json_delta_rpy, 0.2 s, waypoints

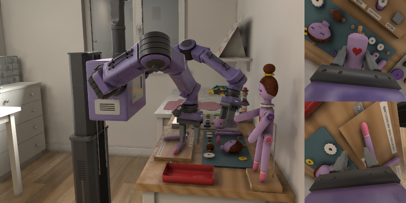R 372 -110 64, 0 2 -100, -94 33 0, 51. L 517 64 94, -23 -19 -95, -42 90 -8, 51. Base. Camera 451 -1228 438, -20 96 -19, 98 20 -2

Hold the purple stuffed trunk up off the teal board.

{"right": {"position": {"x": 38.5, "y": -41.3, "z": 0.9}, "rotation": {"roll": -0.7, "pitch": 0.1, "yaw": -5.0}}, "left": {"position": {"x": -25.4, "y": -1.6, "z": 33.2}, "rotation": {"roll": -3.8, "pitch": 8.1, "yaw": 21.3}, "grip": 0.43}, "base": {"forward": -0.1, "left": 0.0, "turn_left": 0.0}}
